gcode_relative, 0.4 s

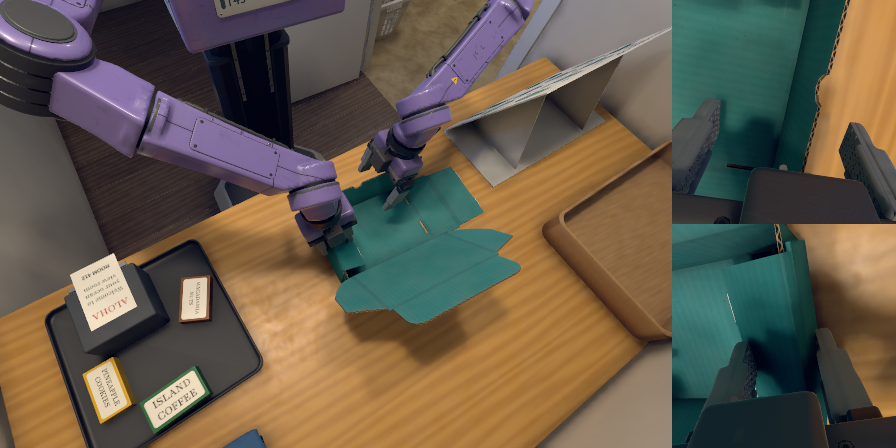R 527 -52 54, 11 20 -97, -1 -98 -20, 46. L 459 82 71, -2 -21 -98, -100 -2 2, 92. Base. Camera 748 -215 713, -35 25 -90, 46 89 7

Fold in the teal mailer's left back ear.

T1 G91 G1 X-1.3 Y-12.0 Z0.0 A0.1 B0.0 C0.1 S42.1
T2 G91 G1 X43.6 Y0.3 Z12.7 A-7.5 B-1.3 C0.0 S81.5
